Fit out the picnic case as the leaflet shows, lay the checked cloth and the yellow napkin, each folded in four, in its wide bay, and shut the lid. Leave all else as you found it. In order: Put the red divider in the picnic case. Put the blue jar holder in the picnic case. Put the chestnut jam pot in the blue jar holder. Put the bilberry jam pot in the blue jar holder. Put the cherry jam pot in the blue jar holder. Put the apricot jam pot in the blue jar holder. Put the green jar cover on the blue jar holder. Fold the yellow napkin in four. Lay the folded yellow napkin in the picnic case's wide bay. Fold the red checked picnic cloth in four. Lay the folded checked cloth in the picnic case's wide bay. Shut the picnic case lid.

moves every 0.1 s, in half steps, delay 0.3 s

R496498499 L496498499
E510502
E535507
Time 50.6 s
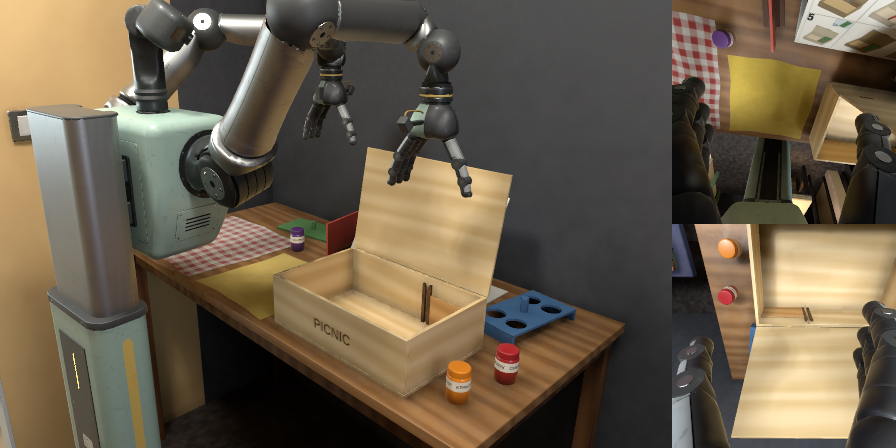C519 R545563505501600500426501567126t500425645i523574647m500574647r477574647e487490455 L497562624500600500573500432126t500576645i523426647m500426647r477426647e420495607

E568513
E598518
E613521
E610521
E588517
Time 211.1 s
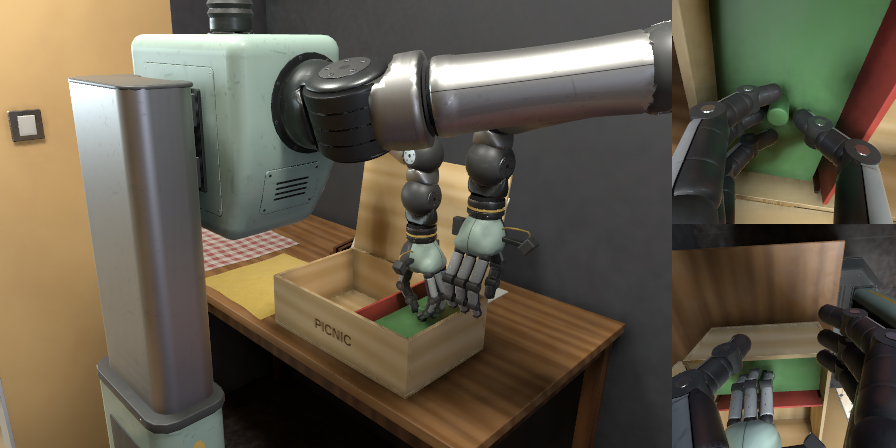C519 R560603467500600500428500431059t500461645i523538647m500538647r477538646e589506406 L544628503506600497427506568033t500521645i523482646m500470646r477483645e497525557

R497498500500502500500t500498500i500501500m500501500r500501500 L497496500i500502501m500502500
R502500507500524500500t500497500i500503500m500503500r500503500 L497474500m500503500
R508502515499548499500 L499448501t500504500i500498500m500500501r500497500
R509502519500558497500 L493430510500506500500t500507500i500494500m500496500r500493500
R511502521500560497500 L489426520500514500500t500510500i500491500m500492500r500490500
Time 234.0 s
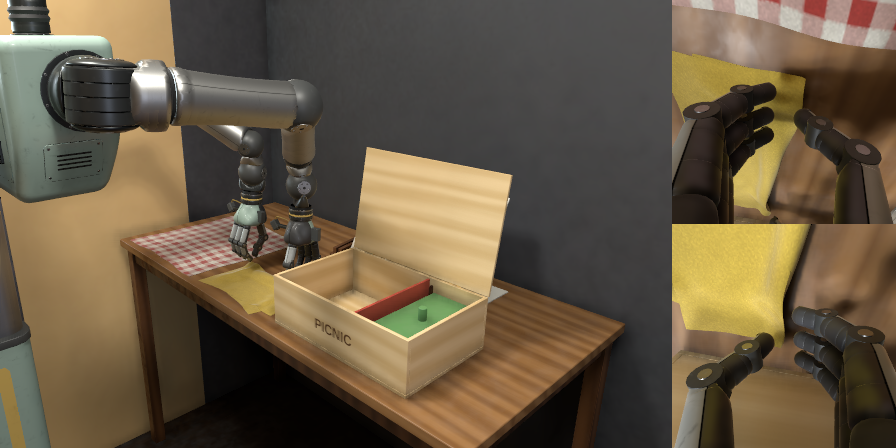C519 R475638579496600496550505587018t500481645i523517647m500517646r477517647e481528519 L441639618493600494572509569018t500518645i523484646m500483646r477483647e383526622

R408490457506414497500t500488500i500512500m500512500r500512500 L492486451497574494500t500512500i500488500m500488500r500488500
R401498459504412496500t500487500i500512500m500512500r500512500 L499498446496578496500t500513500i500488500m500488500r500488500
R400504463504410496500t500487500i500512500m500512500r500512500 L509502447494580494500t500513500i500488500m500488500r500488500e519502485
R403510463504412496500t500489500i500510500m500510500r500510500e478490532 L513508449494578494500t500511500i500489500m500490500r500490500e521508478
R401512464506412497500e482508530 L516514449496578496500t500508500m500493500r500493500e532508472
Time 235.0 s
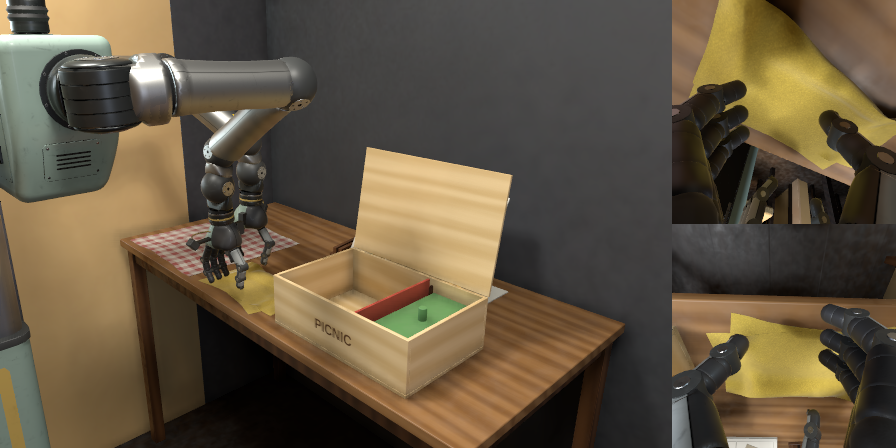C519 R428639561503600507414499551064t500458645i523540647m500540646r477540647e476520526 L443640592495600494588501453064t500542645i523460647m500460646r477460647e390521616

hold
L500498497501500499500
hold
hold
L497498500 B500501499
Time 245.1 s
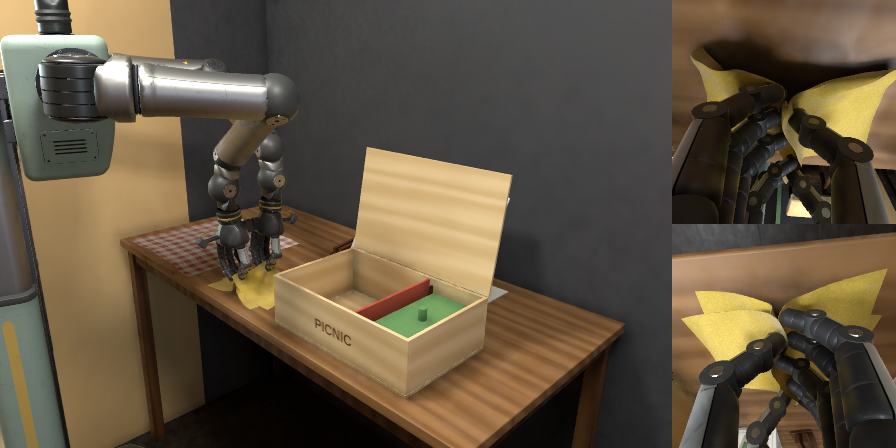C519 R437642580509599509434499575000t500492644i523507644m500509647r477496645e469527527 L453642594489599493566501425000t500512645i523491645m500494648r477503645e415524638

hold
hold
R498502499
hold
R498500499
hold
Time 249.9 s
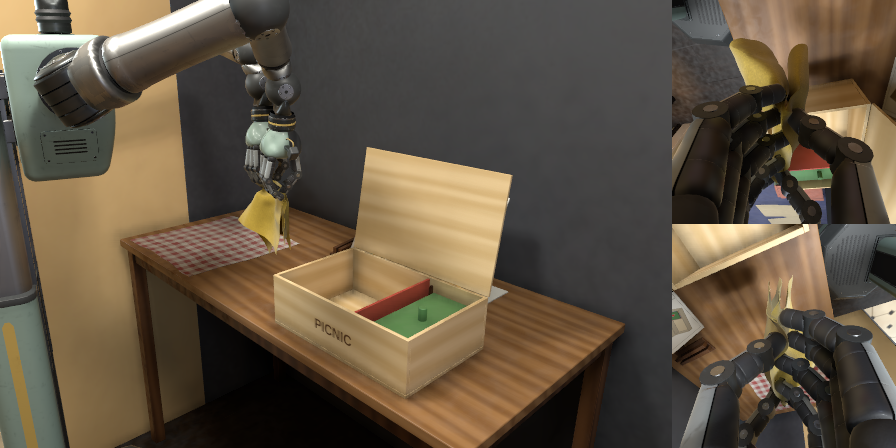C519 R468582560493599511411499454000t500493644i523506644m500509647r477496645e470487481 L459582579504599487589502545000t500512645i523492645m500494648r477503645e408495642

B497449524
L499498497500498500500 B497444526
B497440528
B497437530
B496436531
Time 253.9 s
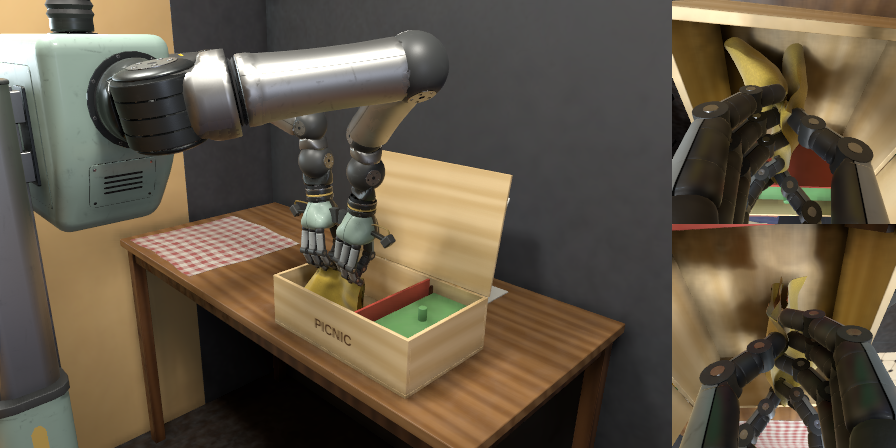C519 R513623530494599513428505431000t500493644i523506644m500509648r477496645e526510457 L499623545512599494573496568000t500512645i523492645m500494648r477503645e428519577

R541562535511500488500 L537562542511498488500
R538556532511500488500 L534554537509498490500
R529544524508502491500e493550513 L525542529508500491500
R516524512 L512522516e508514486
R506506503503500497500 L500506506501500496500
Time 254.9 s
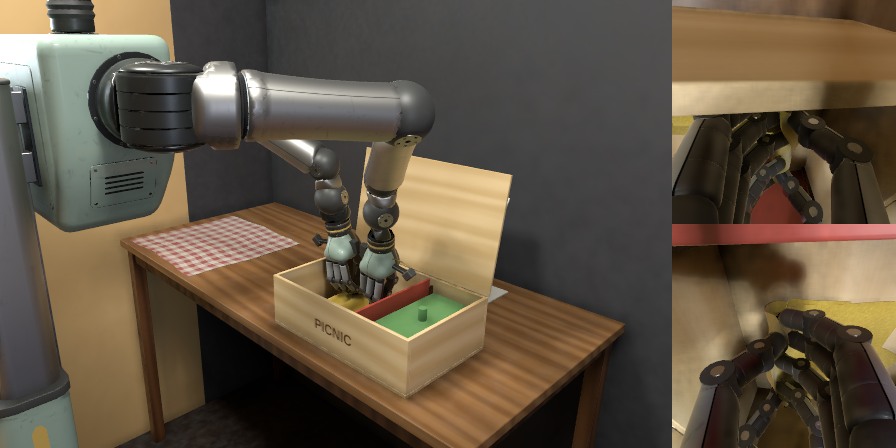C519 R525641542504597523429520432000t500493644i523506644m500509648r477497645e524526465 L511642556523597503572481567000t500512645i523492645m500494648r477503645e432531570

Rt500500498i500505501m500498498r500508501 Lt500497498i500497501m500500498r500493501
Rt500492501i500509502m500505499r500517502 Lt500504500i500493502m500493499r500484501
Rt500490501i500509502m500507499r500518501 Lt500506501i500492502m500491499r500484501
Rt500489502m500508500r500515501 Lt500508501i500493501m500491499r500486500
Rt500494501m500505500r500507500 Lt500505500i500495500m500492499r500493500
Rm500502500 Li500498500m500497500r500497500
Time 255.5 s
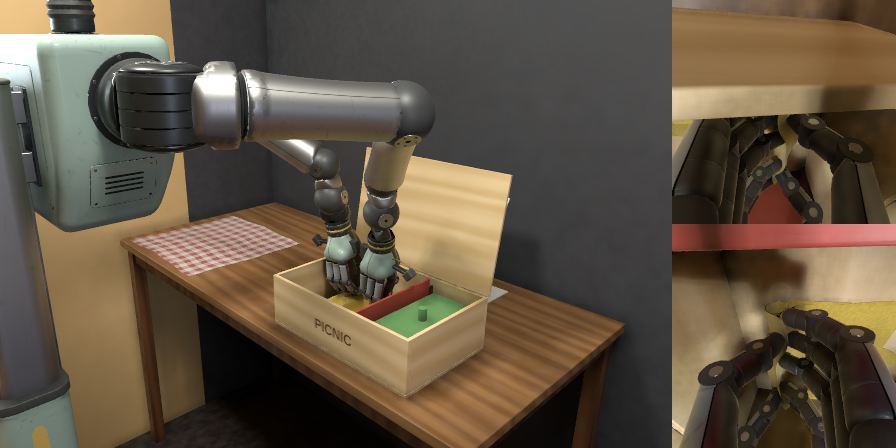C519 R526642541505597523429520432003t500490644i523511646m500510647r477506646e524526464 L511642557523597503571481567004t500512644i523488646m500490647r477494646e432531570

Ri500501500
R502488504 L500486506i500501500m500501500
R510476509 L506466514t500496499r500501500
R512464508 L505448515t500492498i500504499m500503499r500504499
R507454501 L493436507500500503500t500487495i500506498m500505498r500506498
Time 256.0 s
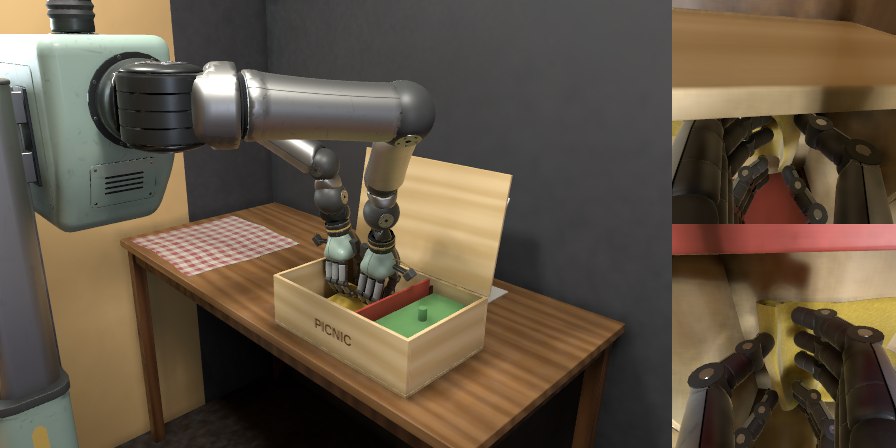C519 R526641542505597523429519432017t500482645i523516646m500517647r477516646e524525465 L511641557523597503571481567018t500518645i523483647m500482647r477484646e432531570

R500450492497500500500 L478428491498498509500t500490496
R492448488494502503500 L465424473492498517500t500505502i500498501m500499501r500497501
R482444481490502505500 L448430482490500523500t500513504i500493502m500494502r500492502
R472442474485502508500 L433444511491500524500t500516504i500489502m500490502r500488502
R462438468481502509500t500497500i500504500m500503500r500504500 L426470551494498519500t500515502i500488501m500489501r500488501
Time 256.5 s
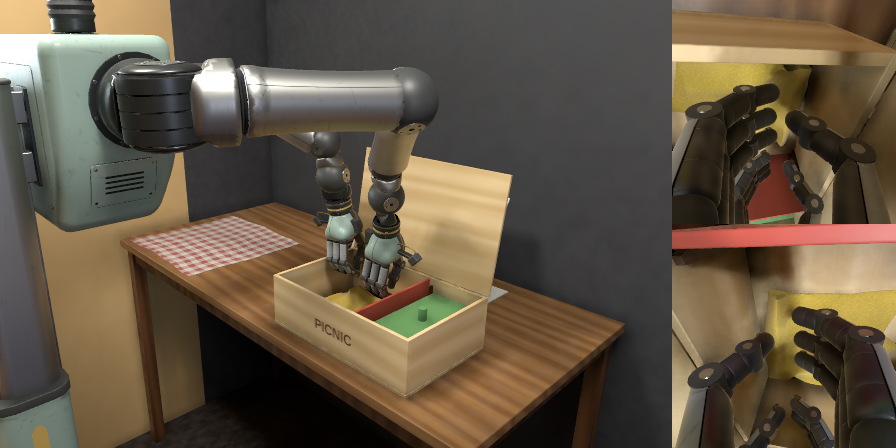C519 R528629541504598521429518432017t500482645i523516646m500517647r477516646e525518462 L508624556517599501572487568004t500508641i523488645m500487645r477489645e431520573

R456438459478502509500t500493500i500507500m500507500r500507500 L424502585499500510500t500514501i500487500m500488500r500488500
R451450447480502506500t500490499i500510500m500510500r500510500e497462494 L425522602502500507500t500514500i500488500m500488500r500488500e452498549
R449468434487502502500t500488499i500512500m500511500r500511500e503470476 L428526602503500506500t500514500i500488500m500488500r500488500e456500541
R455480428491502498500t500487500i500512500m500512500r500512500 L432522598504500504500t500513500i500488500m500488500r500488500
R461488434493502496500t500487500i500512500m500512500r500512500 L437520589t500513500i500487500m500488500r500488500
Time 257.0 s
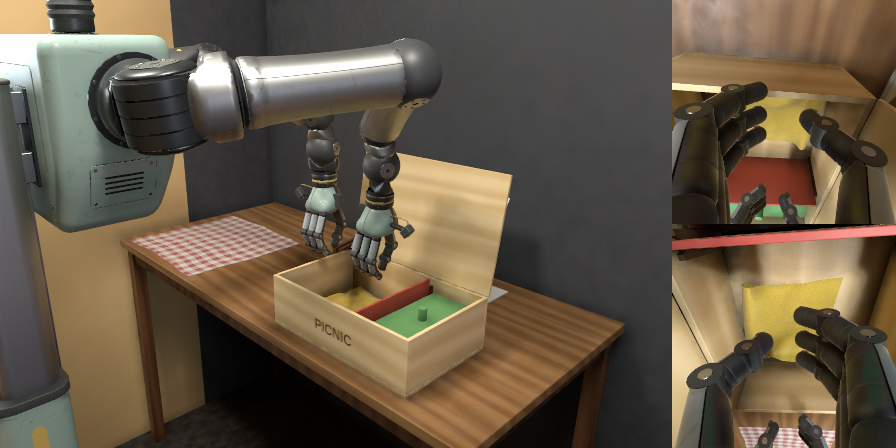C519 R519615532498600507427503431024t500479645i523520646m500520647r477520646e525507461 L492618569504600497573499568035t500527645i523473647m500474647r477474647e421514583

R467492448t500487500i500512500m500512500r500513500 L448518574503502503500t500513500i500487500m500487500r500487500
R473494459497500497500i500509500m500509500 L460514558t500513500i500488500m500487500r500487500
R483496474 L475508536501500501500t500512500i500489500m500489500r500489500
R492498488 L488502516i500493499
hold
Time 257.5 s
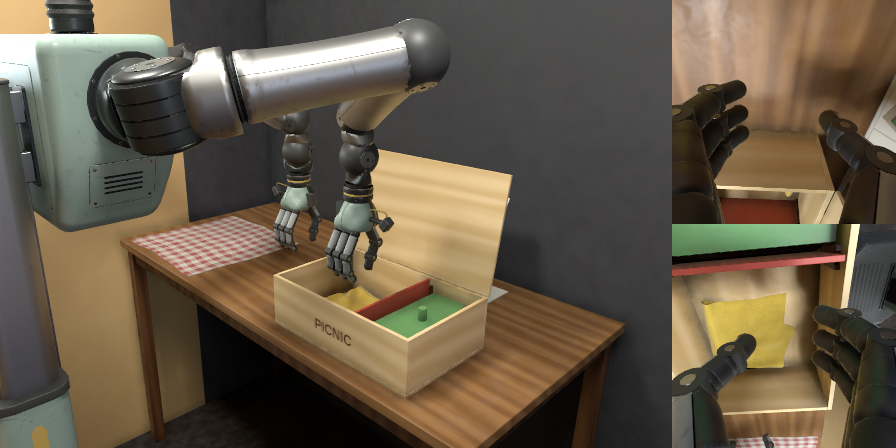C519 R508611515500600501426501432060t500461645i523538647m500538647r477538647e527504452 L475624594501600500574500568075t500546645i523454647m500454647r477454647e409515592

hold
hold
B500504500
B500513500
B500525500
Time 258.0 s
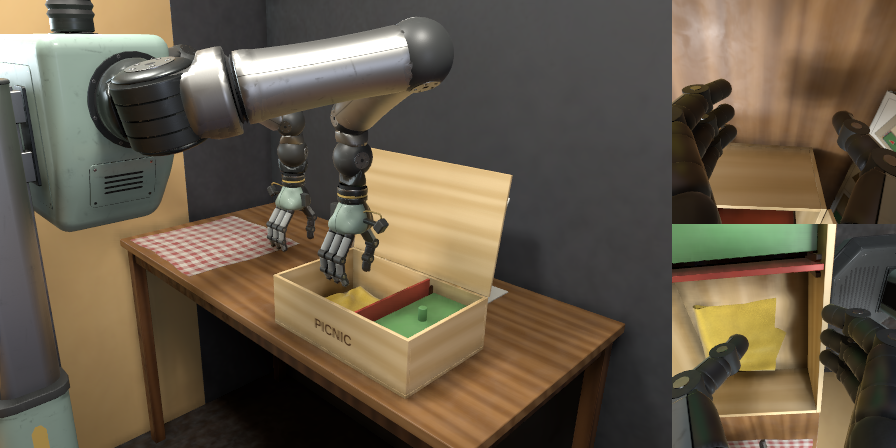C519 R508611513500600500426501432065t500458645i523540647m500540647r477541646e527504451 L474625596500600500573500568089t500554645i523447646m500447647r477447647e408515593

R493496505499500499500 B500537501
B500547501
R492496506 B500554501
B500560501
B499563501
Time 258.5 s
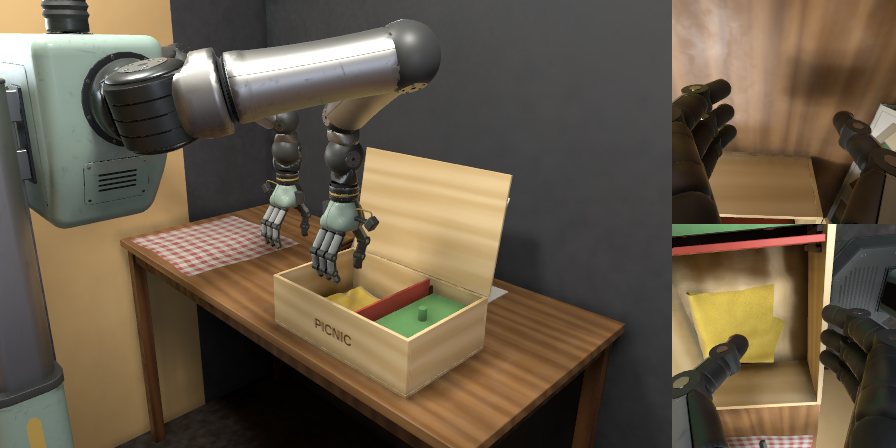C519 R499611522500600500427500432065t500458645i523540647m500540647r477541646e516504463 L465625605500600501573500568089t500555645i523447646m500447647r477447647e397515604

B499563500
B500561501
B500556501
B500551501
B500541501
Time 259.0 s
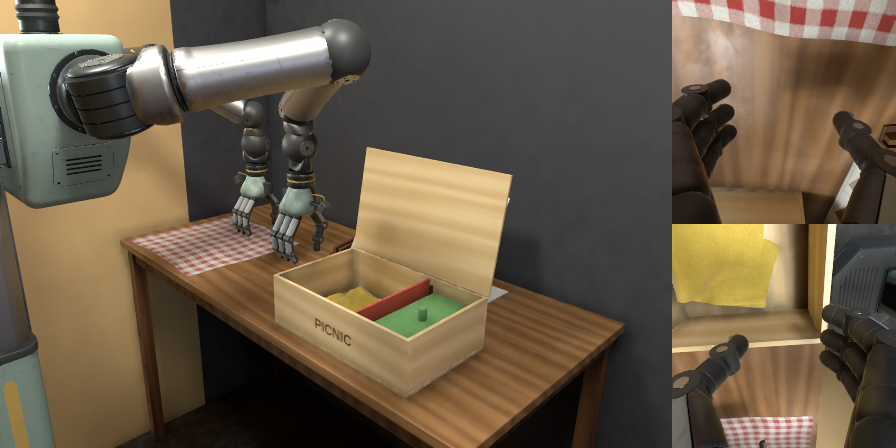C519 R473611550501600500427501432065t500458645i523540647m500540647r477541646e494504488 L439625632500600500573500568089t500555645i523447646m500447647r477447647e374515628

B500530501
B500517500
hold
hold
hold
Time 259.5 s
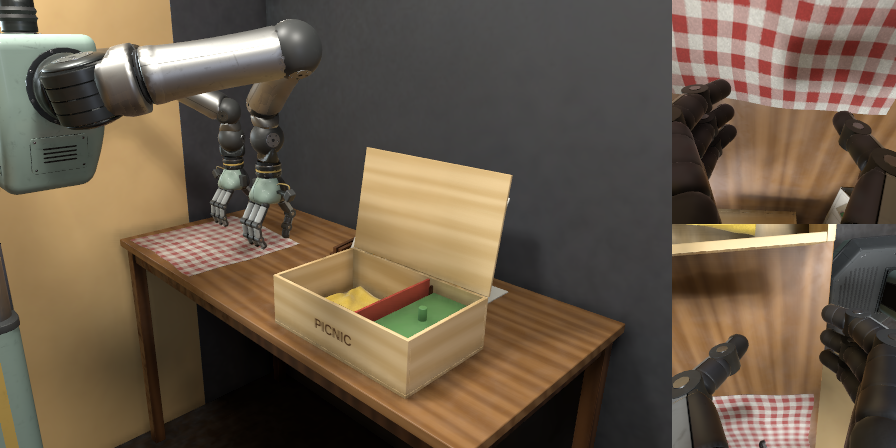C519 R459611565501600500427500432065t500458645i523540647m500540647r477541646e480504502 L425625648501600500573500569089t500555645i523447646m500447647r477447647e360515643

hold
hold
hold
hold
hold
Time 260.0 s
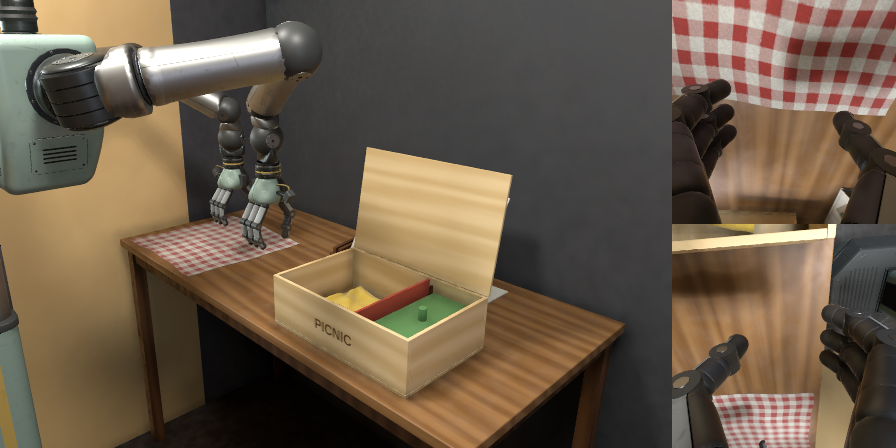C519 R460611564500600500427500432065t500458645i523540647m500540647r477541646e480504503 L426625647500600500573500569089t500555645i523447646m500447647r477447647e360515643

hold
L500522500499504501500
L497548503497506503500
L497564503499504501500
L499562501
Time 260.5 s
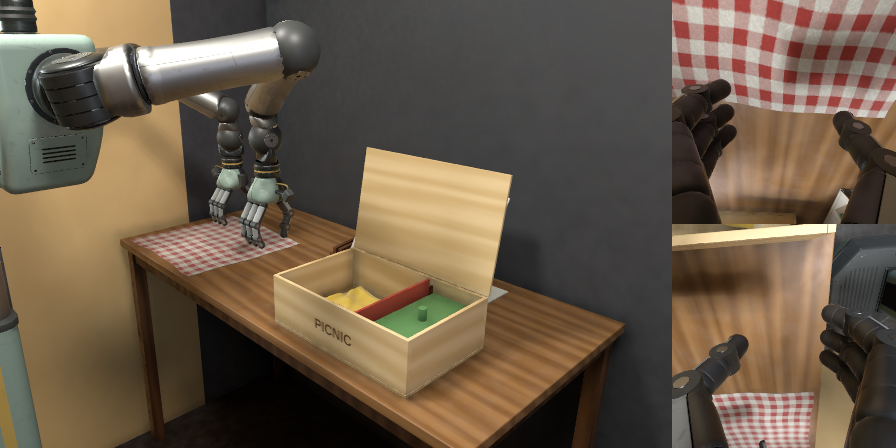C519 R460611564501600500427500432065t500458645i523540647m500540647r477541646e480504503 L426626647500600500574500568089t500555645i523447646m500447647r477447647e361516643

L499556499
L499544499
L496524499
L496508499
hold
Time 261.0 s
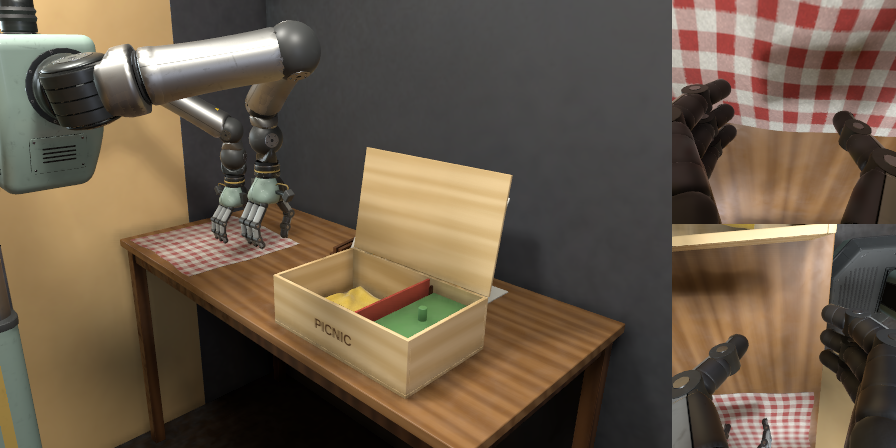C519 R460611565501600500427500432065t500458645i523540647m500540647r477541646e480504503 L426641648499600499575502566089t500555645i523447646m500447647r477447647e365527640

hold
hold
hold
L499508499
L497526500501502501500
L497536500
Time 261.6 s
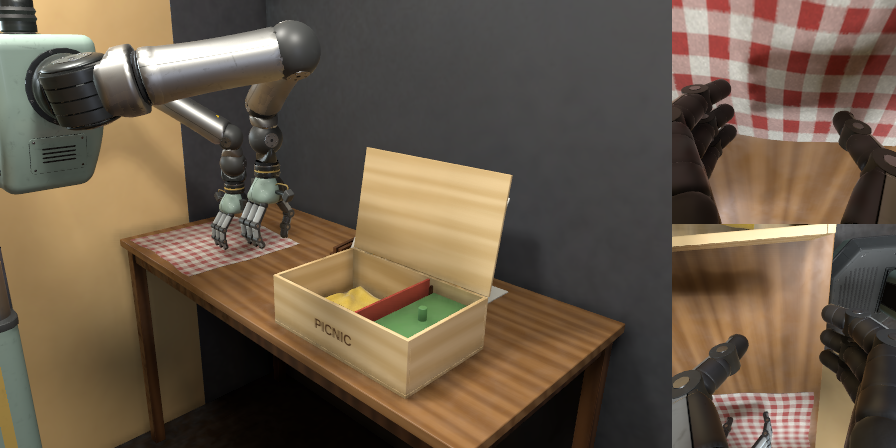C519 R460611564501600500427500432065t500458645i523540647m500540647r477541646e480504503 L425644648499600499575501566089t500555645i523447646m500447647r477447647e365528640

L497532500
L499522499
L497516497
L497510500
L496510499
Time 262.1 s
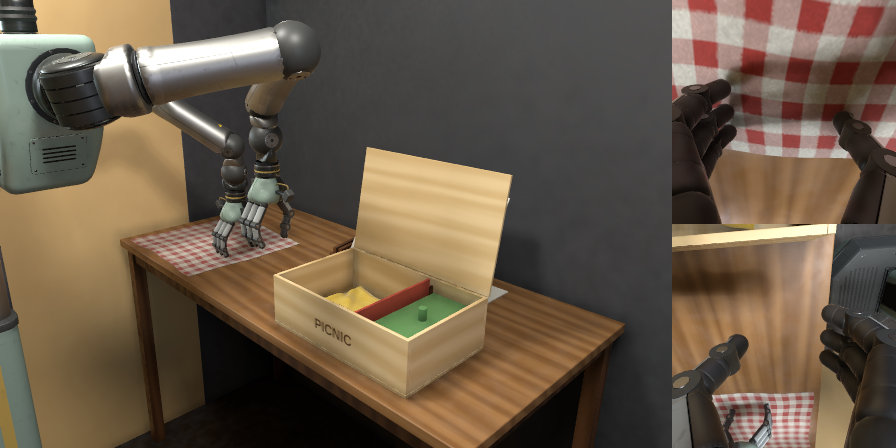C519 R460611565501600500427500432065t500458645i523540647m500540647r477541646e480504503 L426652648498600499575502566089t500555645i523447646m500447647r477447647e367534637

Lt500500499
L496506499t500501499
hold
L496504499r500501500
L494504497500500500500m500501499
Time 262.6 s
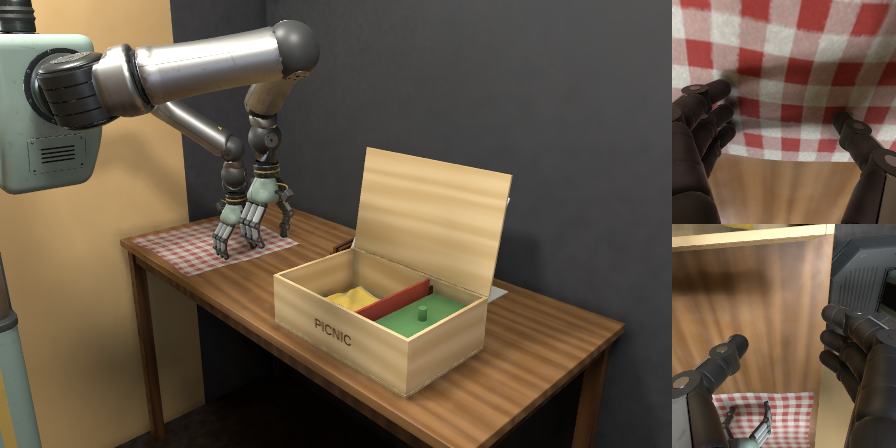C519 R460611564501600500427501432065t500458645i523540647m500540647r477541646e480504503 L426652648499600499575501566090t500554645i523447646m500447647r477447647e368534637

hold
hold
L502504486
L513502463m500499500
L525502441500498500500t500500501
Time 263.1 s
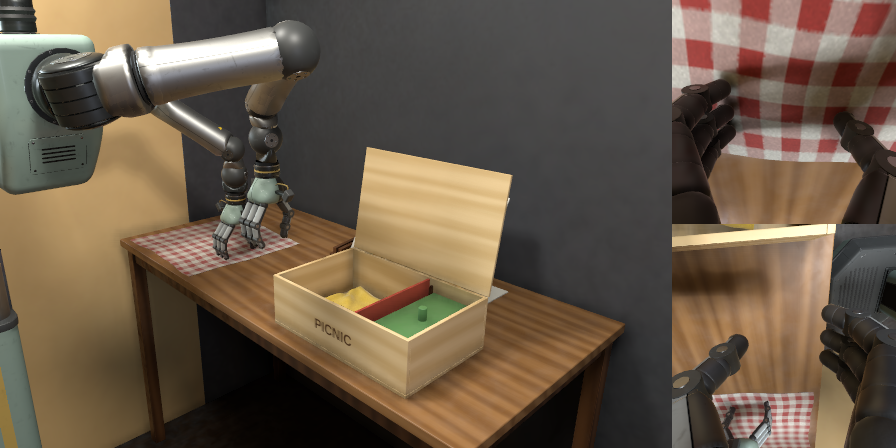C519 R460611564501600500427500432065t500458645i523540647m500540647r477541646e480504503 L426652648499600499575501566089t500555644i523447646m500448646r477447646e367534637

L535502434
L542502432500498500500
L549502433500498500500
L552502436500498500500
L550502440500498500500
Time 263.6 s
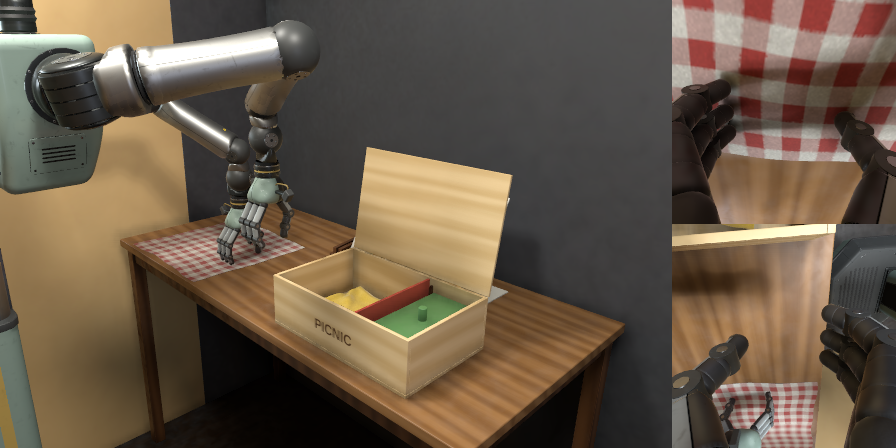C519 R460611564501600500427500432065t500458645i523540647m500540647r477541646e480504503 L433652635499600499574501567091t500556645i523447646m500447646r477447646e373536631

L546502445
L539502452500498500500t500499500
L526502467
L509502481t500498500
hold
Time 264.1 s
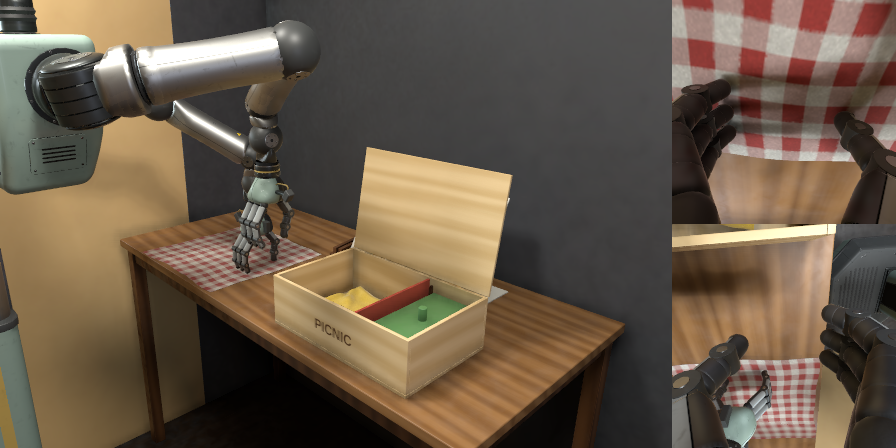C519 R460611564501600500427500432065t500458645i523540647m500540647r477541646e480504503 L448652620499600500573501568090t500555645i523447646m500447646r477447646e384539618

hold
R494506521 L494470500
R490514543 L490438505t500498500i500503500m500503500r500502500
R486520561 L471424531t500495500i500506500m500507500r500506500
R484522573500500500500 L444434554t500492500i500509500m500510500r500509500
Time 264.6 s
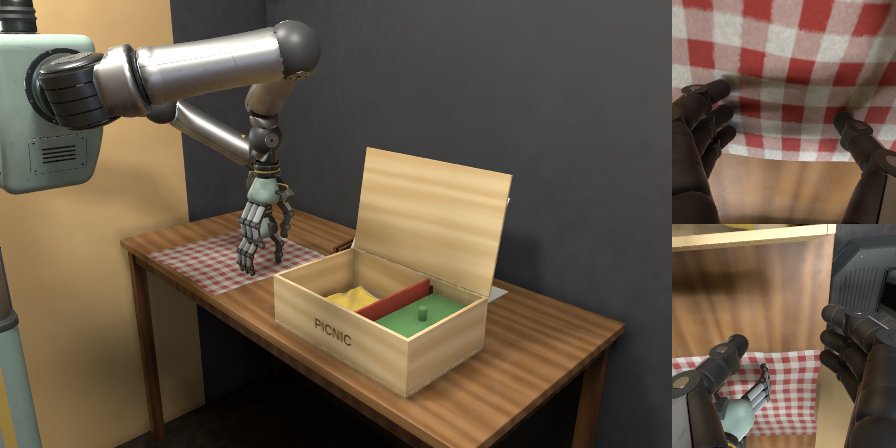C519 R460612566500600500427500432065t500458645i523540647m500540647r477541646e479504504 L448650618499600499573501568089t500554645i523447646m500447646r477447647e385538617

R482526584 L425454575497500500500t500489500i500506500m500506500r500505500
R480530588 L414476586i500506500m500506500r500505500
R482532590 L408486592t500501500i500501500m500501500r500501500
R483532588500500500500 L410486591t500501500i500504500m500504500r500504500e427476552
R485532590 L410486591t500504500i500502500m500502500r500501500
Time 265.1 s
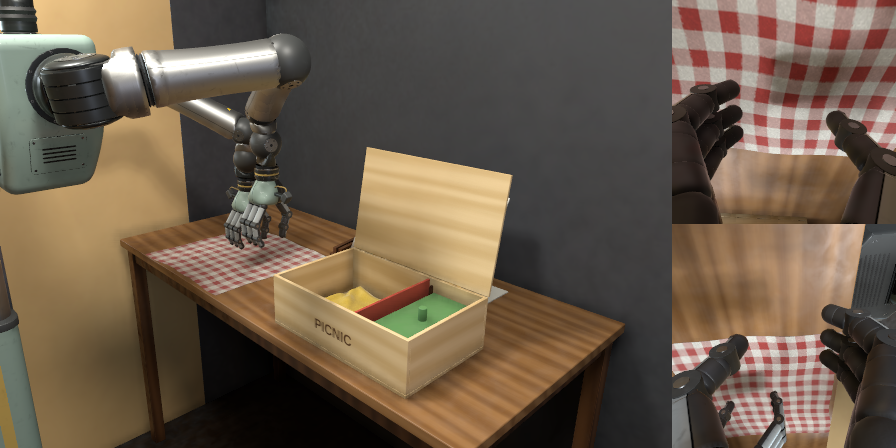C519 R456620589500600499427499432065t500458645i523540647m500540647r477541646e473511524 L431636637499600499573501568070t500544645i523456646m500456646r477455646e370526636

R483532585 L412488591t500499500i500503500r500504500
R486538574 L411490589t500500499i500501500r500501500
R489544558501500501500 L415494585t500494500i500503500m500503500r500503500
R493550537 L432516567t500499500i500501500m500501500r500501500
R496554521 L451540550t500497500e483534506
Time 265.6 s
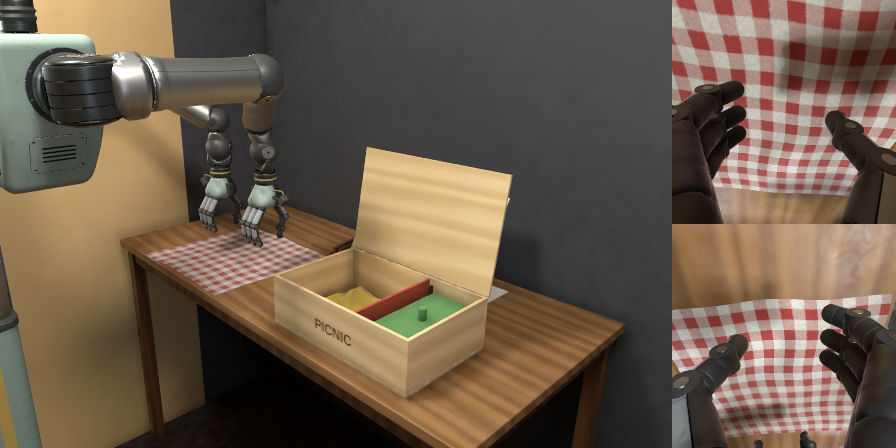C519 R452629610499600498427498432065t500458645i523540647m500540647r477541646e457521546 L410633660499600499573501568070t500547645i523458646m500458646r477458646e348520649

R499550510 L471554525e499546499
R501540501 L489552509e511546494
R500522497 L497530500
R500508494501500499500 Lt500499500
R498498496 L498498496500500500500
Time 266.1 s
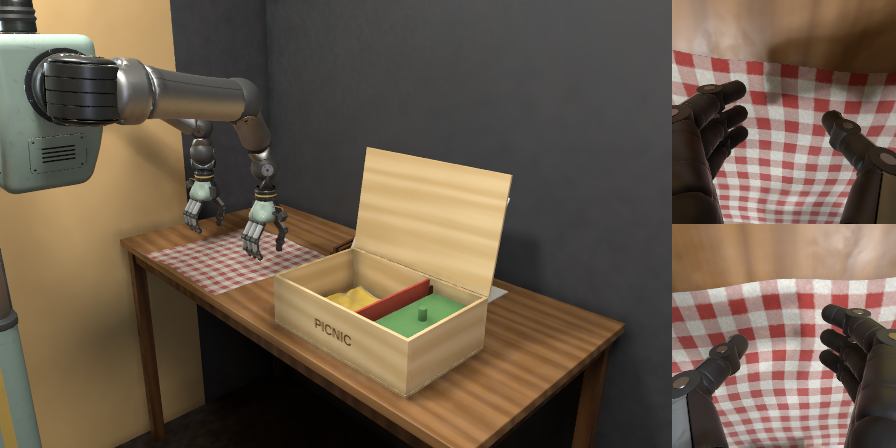C519 R451643617498600498427498432065t500458645i523540647m500540647r477541646e447533553 L398645672499600498573502568066t500543645i523459646m500460646r477459647e341527651

hold
hold
hold
hold
R500498494
R501498493
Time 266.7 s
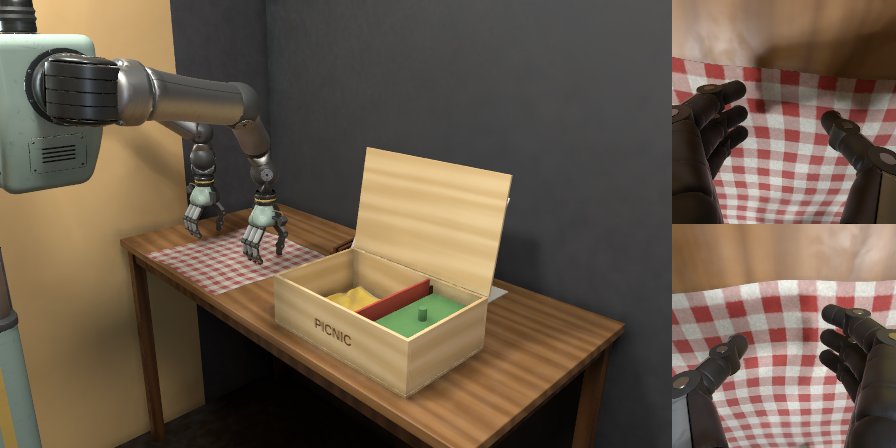C519 R451644617499600499427499432065t500458645i523540647m500540647r477541646e446533553 L398645672499600498573502568065t500543645i523459646m500460646r477459647e342529651

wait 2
L500498497
hold
R500508494500498500500 L504506490
R500526492 L509522481503498500500
R500538492500498500500 L511532480
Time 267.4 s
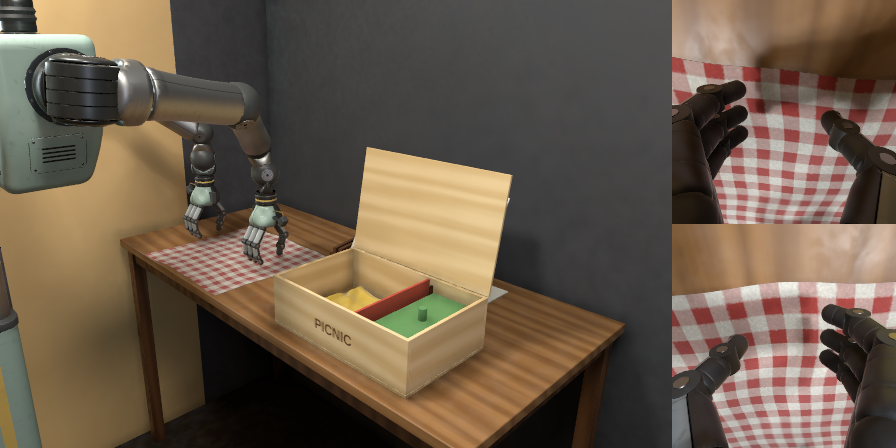C519 R451644617499600499427499432065t500458645i523540647m500540647r477541646e447533552 L398645672499600498573502568065t500543645i523459646m500460646r477459647e342529651

R498534493 L505530489
R500524494 L501524496
R498518496 L500518497
R498512496 L498514496
R498512496
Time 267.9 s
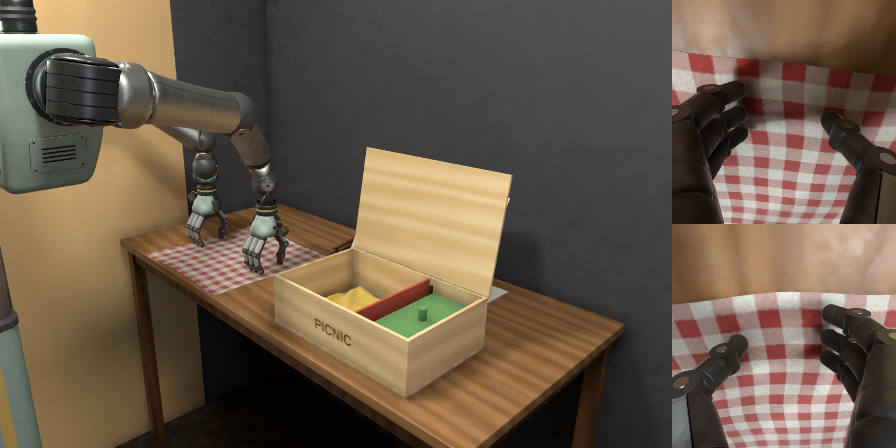C519 R451652616499600498428498431065t500458645i523540647m500540647r477541646e443539553 L400652670499600499572501569065t500543645i523459646m500460646r477458646e345533649

L498508496m500500501r500501501
R498508496 Li500499501m500499501r500501501
L498506496r500501501
Rt500498501 Lt500500501
hold
